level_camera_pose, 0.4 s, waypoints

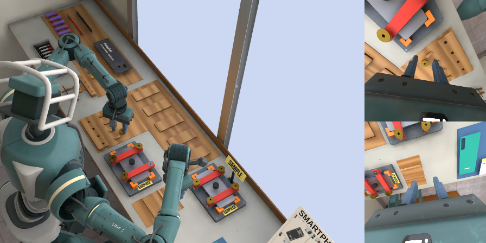R 52 1373 846, 0 100 0, 54 0 -84, 40. L -172 1480 1191, 0 100 0, -94 0 34, 37. Base. Camera 1545, 4 77 64, 100 -5 0
R513843462500600500554500416040 L457870548500600500406500534037 B500500500

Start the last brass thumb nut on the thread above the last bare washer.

L458875557500600500403500475037
